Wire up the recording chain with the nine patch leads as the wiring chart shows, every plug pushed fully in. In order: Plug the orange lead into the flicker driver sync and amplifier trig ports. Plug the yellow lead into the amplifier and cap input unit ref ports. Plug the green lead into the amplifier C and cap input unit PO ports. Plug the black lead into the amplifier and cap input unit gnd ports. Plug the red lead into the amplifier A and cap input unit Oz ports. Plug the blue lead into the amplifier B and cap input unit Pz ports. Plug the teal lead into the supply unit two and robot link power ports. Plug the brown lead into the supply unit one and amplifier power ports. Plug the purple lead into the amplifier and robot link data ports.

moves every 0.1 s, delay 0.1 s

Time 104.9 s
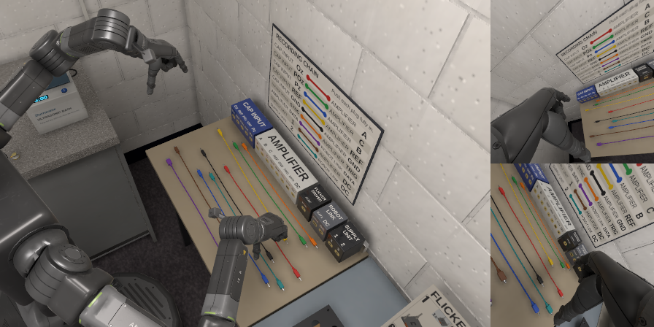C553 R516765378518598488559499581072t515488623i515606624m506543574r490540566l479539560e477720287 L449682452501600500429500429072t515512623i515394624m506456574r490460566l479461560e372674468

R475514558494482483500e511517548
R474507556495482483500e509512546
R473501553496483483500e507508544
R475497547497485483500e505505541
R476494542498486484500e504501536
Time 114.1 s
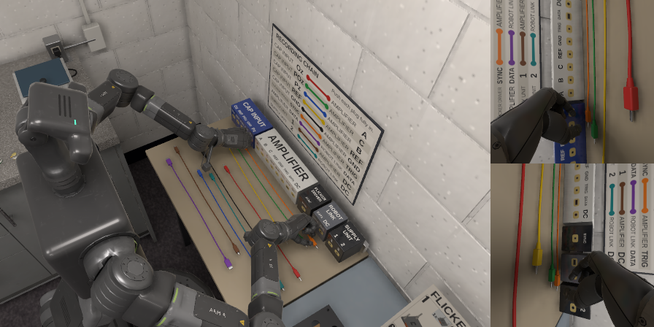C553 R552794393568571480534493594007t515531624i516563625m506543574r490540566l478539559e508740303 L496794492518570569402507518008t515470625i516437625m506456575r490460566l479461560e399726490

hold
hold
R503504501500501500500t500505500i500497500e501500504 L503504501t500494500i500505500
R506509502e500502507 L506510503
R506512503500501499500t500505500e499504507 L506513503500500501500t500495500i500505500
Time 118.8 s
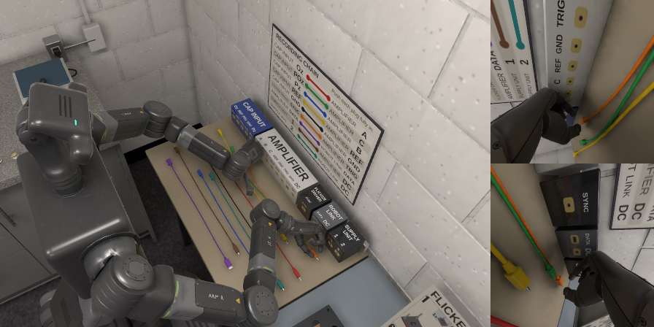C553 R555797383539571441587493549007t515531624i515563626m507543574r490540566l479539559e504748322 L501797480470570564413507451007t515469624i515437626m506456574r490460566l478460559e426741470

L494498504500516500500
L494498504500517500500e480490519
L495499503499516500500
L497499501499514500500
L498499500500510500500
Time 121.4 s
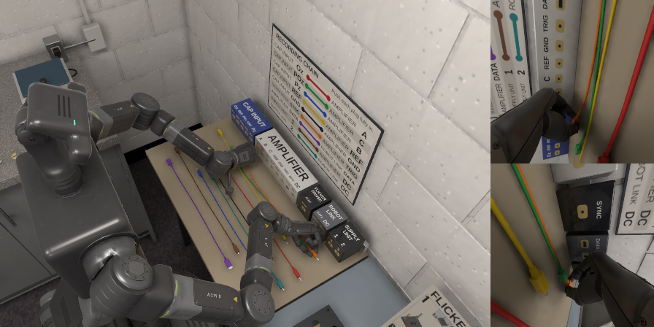C553 R554802385542570443584492553000t513536624i516557626m507543573r490540565l479539558e502749324 L500802482492570570402508481000t513464624i516444626m506456571r490460564l479460557e415739478

R491475498500491501500i502481492m500500497r500500497l501501498 L495472493500507500500t503484495m500500497r500500497l500500498e492485513
R485465498500486500500m500500497l501501498 L492463486500511500500t502488497i502512496m500500497r500500497l500500498e487480518
R477464497500482500500t505510497i498487495m500500497r500500497l500500498e511484469 L488464478500515500500t502493498i501508497m500500497r500500497l500500498e484480517
R472468497500480500500t507513496i501485494m500500497l500500498 L485469473500516500500t503490497i502510496m500500497l500499498
R470469498500479500500t507515495i503484494m500500497r500501497l500500498 L485470470500517500500t503489497i502512496m500500497r500499497l500499498
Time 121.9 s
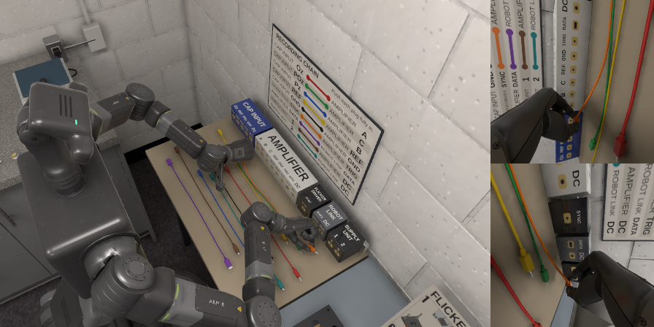C553 R549791385551571451574493567000t511536624i516556626m507543568r490540560l479540554e506745314 L497790477502571571400507495000t513465624i516444626m507456567r490460560l479460554e410733484

R469474500499480500500t505518494i503482493m500500497l500501498 L486475468500517501500t502486495i502513495m500500497l500499498
R470477502499480500500t503518494m500501498r500501498 L489476467500517501500t502485495i502515495
R473482505500480500500m500501498r500501499l500501499 L493481468500516500500t503483494i503516493m500499498r499499499
R476485507500479501500 L497486469500517500500t503485495i503515494
R481491511500479501500 L503492472500517500500t503487496i503513495r500498499l500500499e502492503
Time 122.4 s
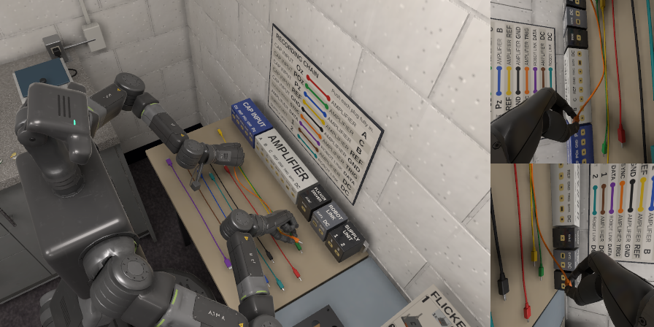C553 R534778386566570472545493589000t514536624i516556626m507544564r490541557l478541551e508739301 L492778461522570568403507524000t513464624i516444626m507455563r490459557l478458551e404727489

R487496514500479500500t503516495i503484494m500501499r499501499 L509496475500517500500t502492498i501508498
R494499518500479500500t502511497i502489496e505487493 L516499478500517500500r500499500
R500500521500480500500t502513496i502487495r500501499e506486496 L522500482500517500500i500508497m500501501l500500501
R506500524501480500500t502515495i502486494e507486499 L527501487499517500500
R510503525501479501500t503517494i503484494 L530502491499517500500t503490497i502510496
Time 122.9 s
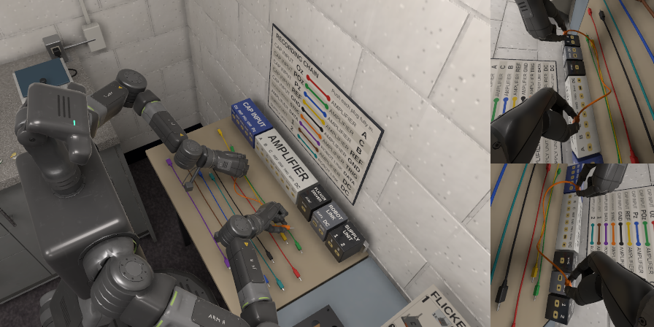C553 R529776394571570495513494599001t514535624i516556626m507545562r490542556l478542551e510734296 L498776449539570560413507549001t513465624i516444626m507455562r490457556l478458551e407724489

R514508525500479501500t503518493i503483493 L532508493499517500500t503488497i502511496l501500500
R516514526500479500500 L533514495500517500500t503486495i502513495
R515521524500479500500i503482493 L531521496500517500500t503485495i502514494m500499499
R515526521501479501500t503517494 L528525498500517500500t503483494i502516493
R511527515501480501500 L520527499499516500500t504483494i502517493r500500499
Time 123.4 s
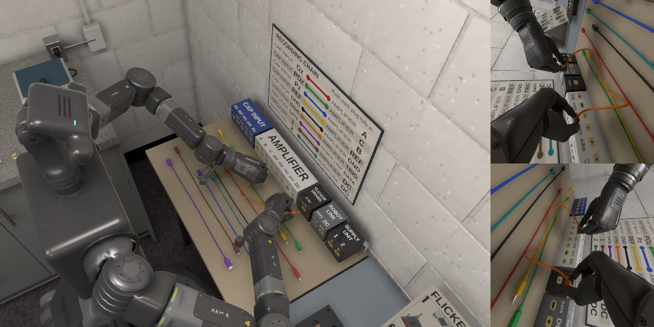C553 R535782409567570522474494596000t514536624i516556626m507545562r490543556l478542551e513728300 L516782444556570544433507574000t513464624i517444625m507455563r490457556l478458551e416722487

R508526509501483500500 L512526500500514500500
R504519504500488500500 L505519500500510500500
R502510501500493500500t503512496i502487495 L502511500500506500500t504488496i502512496
R500503500t502508498i501492497 Lt503492498i501507498
Rm500500501
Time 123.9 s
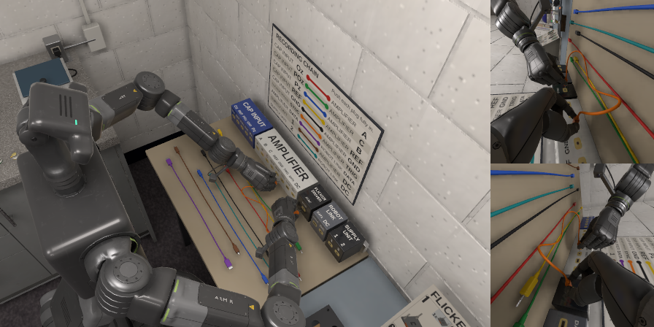C553 R539793414559571538452493587000t513536624i516556626m507545562r490543556l478542551e517724306 L523793444563571532450506586000t513464624i516444625m507455562r490457556l478458551e421723484

Li501508497m500501501
Rm500499501r499500500 L499499500r500500501
hold
hold
R499499500
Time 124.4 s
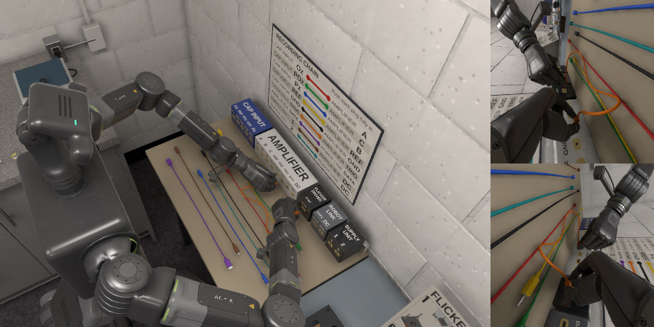C553 R539793414559571539451493587001t513535624i516556626m507545563r490542556l478542551e517724307 L523793443564571531451507587000t513465624i516444625m507455563r490457557l478458551e421723484

R499499501
hold
hold
hold
R500499502501501498500 L501499500500501498500
R501499503502502497500 L503499501501503497500
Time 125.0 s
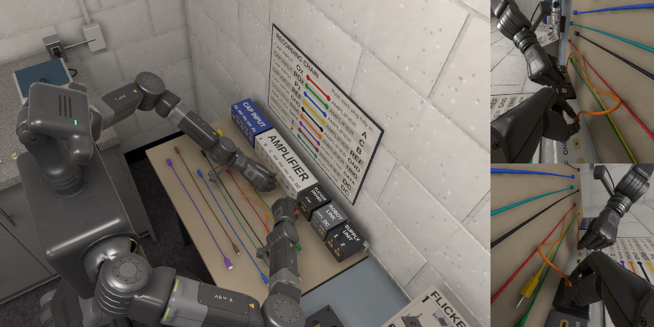C553 R539793415559571539451493587001t513535624i516556626m507545563r489542556l478542551e517724307 L523793444564571531451507587000t514465624i516444625m507455563r490457557l478458551e421723484

R502500503502501497500 L504499502
R505499503 L505499502501501499500
R505499503 L505499502
R504498502 L505499503
R503498501
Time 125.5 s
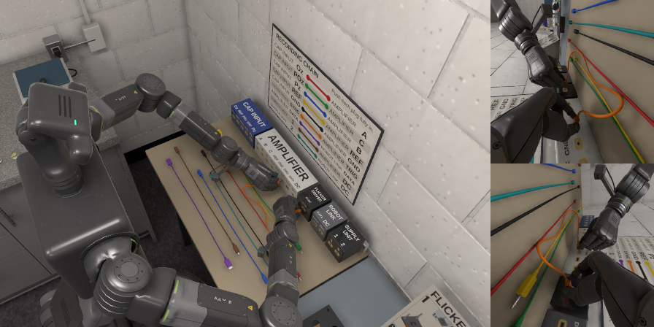C553 R541793417562568540451493587001t514535624i516556626m507545563r489542556l478542551e515727307 L525793444566569530453507588000t514465624i516444625m507455563r490457557l478458551e422724483

Rt501511497i502491497 Lt500490497i501509497
R501499501t501512496i502489496 Lt500489496i502510496r500500499
Rt501514496i502488496 Lt500487496i502512496
Rt501515495i502486495r500501500 Lt500485495i502514495
R501499501t502523491i504479491 Lt502478491i504521491
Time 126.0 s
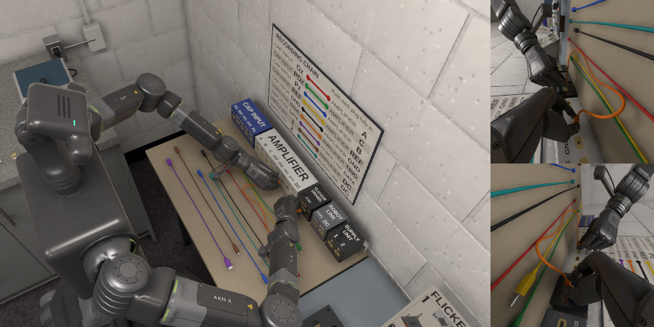C553 R542793417562568540451493587000t514535624i516556626m507545563r489542556l478542551e516727308 L526793445566569530453507588000t514465624i516444625m507455563r490457556l478458551e423723483

R502499501t503528488i505472487 L502498501t503472488i505527487
R503499501i505472486 L502499502
R504498501t503528488 L503499503m500499499
R506498502i505473486m500501499 L504499504
R507499503 L506498505
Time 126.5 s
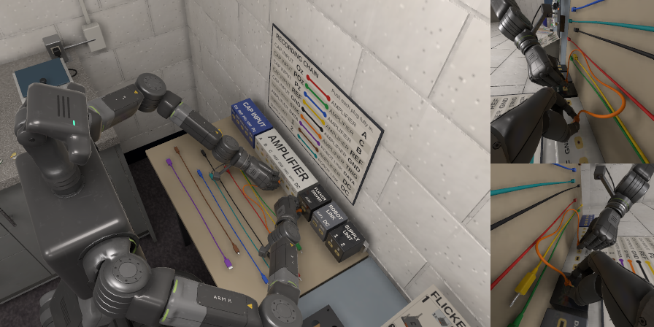C553 R542793417562568540451493587000t514536624i517555626m507545563r490543556l478542551e516726308 L526793445566569530453507588000t513464624i517445625m507455563r490457556l478458551e423723483

R506500503 L506499505
R507499502 L505499505
R507499502 L505499505
hold
L505500505
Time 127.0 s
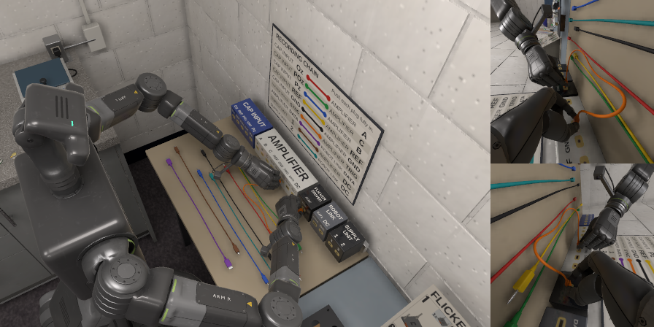C553 R543793417561568540451492587000t513536624i517555626m507546563r490543556l478542551e516725310 L527793446566569530453507588000t513464624i517445625m507455562r490457556l478458551e424723482

hold
hold
R507499503t506535482i506467481 L506500505t505467483i506533481
R508499504t507536481i507466480 L507500505t505465482i506534479
R509499504 L508500506t506465482
Rt506536481i507465479 L508500507
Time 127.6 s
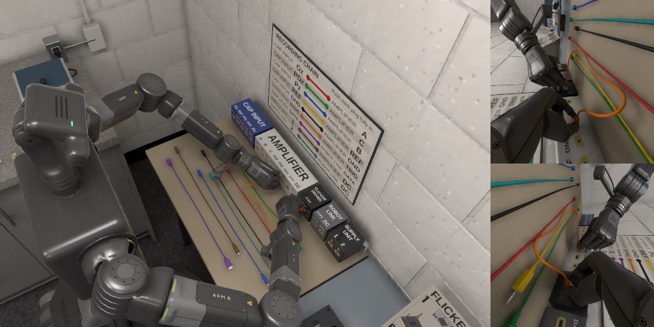C553 R543793417561568540451493587000t513536624i517555626m507546563r490543556l478542551e516725310 L527793446566569530453507588000t513463624i517445625m507455562r490457556l478458551e424722482

R510500503
R511500503 L508500508
R511500503500501499500
L508500508
R509499502 L508500508
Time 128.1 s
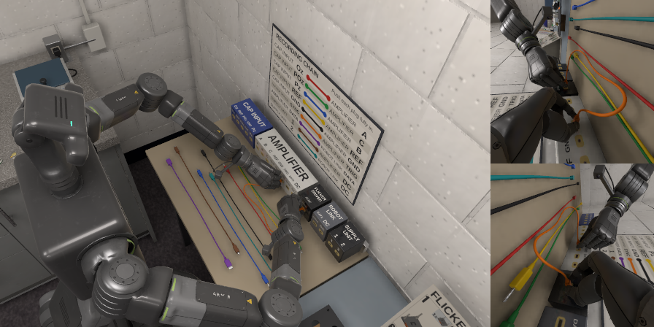C553 R544793418561568540451492587000t514536624i517555626m507546563r490543556l478542551e517725311 L527793446566569529454507588000t514463624i517445625m507455563r490457556l478458551e425722482

hold
hold
L506500505
L504499502
L505500503
L507500505
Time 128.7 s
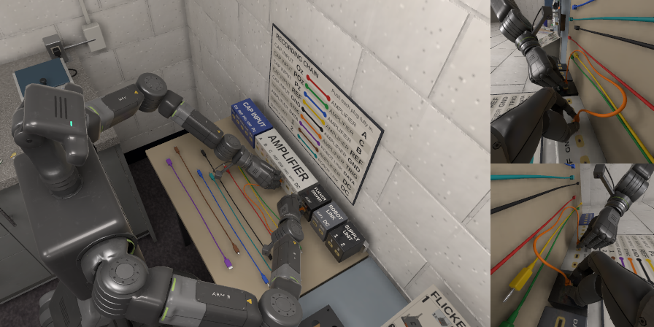C553 R544793418561568540451492587000t514536624i517555626m507546563r490543556l478542551e517725311 L527793446566569530453507588000t514463624i517445625m507455563r490457556l478458551e424722482

L508500507
L509500508
L510500508
L508500507
hold
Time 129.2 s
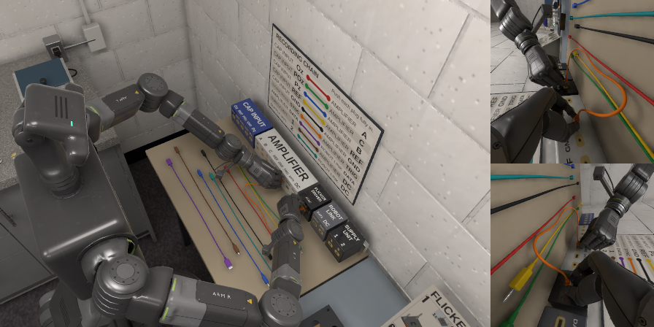C553 R544793418561568540451492587000t514536624i517555626m507546563r490543556l478542551e517725311 L528793446566569529454507588000t514463624i517445625m507455562r490457556l478458551e425722482

hold
hold
hold
R506500501t503521492i504479491 L504499505t502480492i503521491
R503499500t500502499i500498499 L502499504t500498499i500502499
R502499500t500499500i500501500 L500500502t500501500i500499500
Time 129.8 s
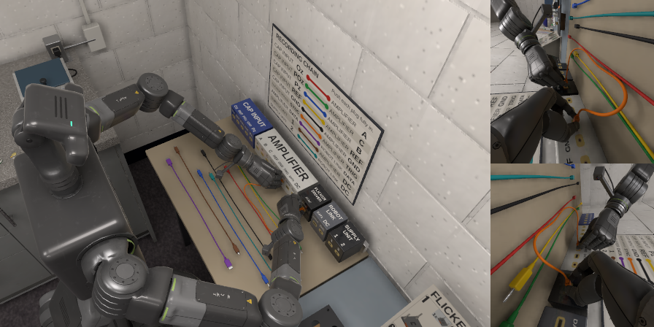C553 R544793418561568540451492587000t514536624i517555626m507546563r490543556l478542551e517725311 L528793446566569529454507588000t514463624i517444625m507454563r490457556l478458551e425722482

R501499499t500499500i500501500 L499500501t500502500i500499500
R500499499t500498500i500501500 Lt500502500i500500499
Rt500498500i500501500 Lt500503500i500499499
Rt501494500i500506499m500500502r500499502l500499501 Lt500505500i499495499m500500502r500502502l500501502
Rt501496500i499507498m500498506r500498506l500499503 Lt501504501i499494500m500502506r500501504l500501503
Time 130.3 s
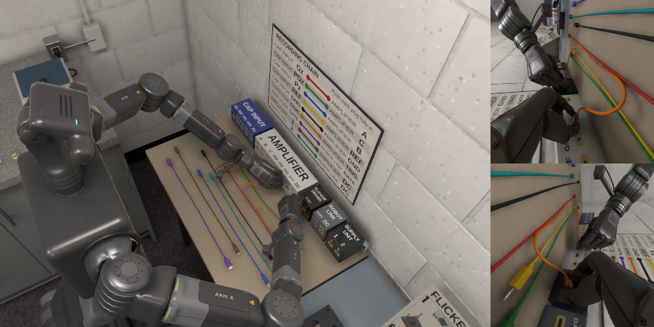C553 R545793418562568540452493587003t514534624i516559626m507546563r490543556l478542551e516726310 L528794447566569530453507588003t514466624i517441626m507454562r490457556l478458551e424723482

R498499500i499506499m500497506r500499504l500499503 Li499495500m500503506l501503504
Ri499502500m499500505r501497504l501498505 Li499499500m500500505r500501506l501501505
Ri500499501m499501504r500498504l501499504 Lm499499504
Rm500501504l500500503 Lm499499504r500501505l500500503
Rm500500502r500500502l500500502e503494504 Lm500500502r500500502
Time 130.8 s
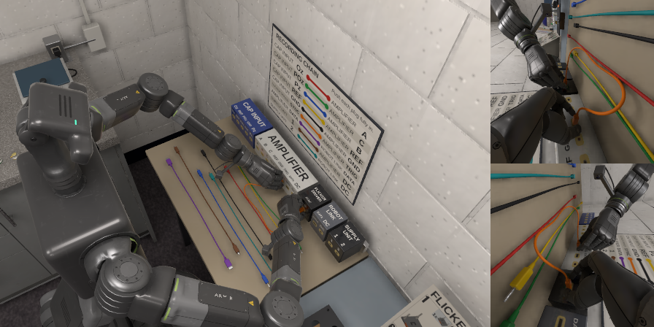C553 R544793418562568540452493587010t514530624i515566625m506544570r490539563l479539557e516726310 L528794447566569530453507588009t515470625i515435625m507456570r490460563l479461557e424723482

Rm500500502r500501502 Lm500500502r500500502l500500502
Re504491505 Lm500500502l500500501
Rm500500502l501500501
Re503491505
Re503491505 Lm500500501
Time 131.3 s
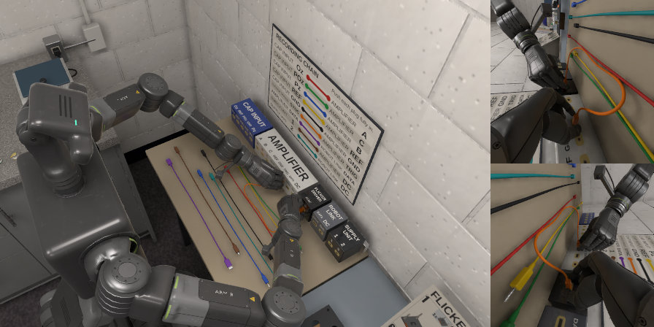C553 R544793418562568540452493587010t514529624i515564626m506544573r490540566l479539559e517723311 L528793447566569530453507588009t515470625i515435625m506456574r490460566l479461560e424723482

Re504490506
hold
Re503491505
Re503490507 L499498500
hold
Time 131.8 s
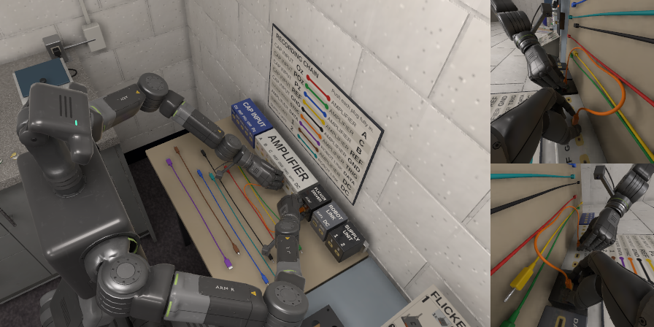C553 R544793418562568540452493587010t514529624i515564626m506544574r490540566l479539559e519719313 L528793447566569530453507588009t515470625i515435625m506456574r490460566l479461560e424723482

hold
hold
hold
R498491499500504500500 L497493501500496500500
R497485498500508501500e506475509 L495486504500492500500
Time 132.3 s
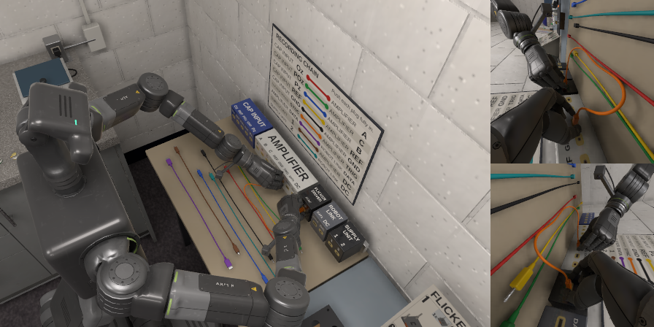C553 R544793418562568539452493588010t515529624i515564626m506544574r490540566l479539559e519717314 L528793447566569530453507588009t515470625i515435625m506456574r490460566l479461560e424723482

R496482498501514501500 L490484510500487500500
R494486497500518501500 L486486515500483500500t500501500
R493490495500520500500 L481489520499480500500
R493493494499520500500 L479492523499480499500e478509506
R493496493500520500500e499503510 L478496527500481499500e478508506
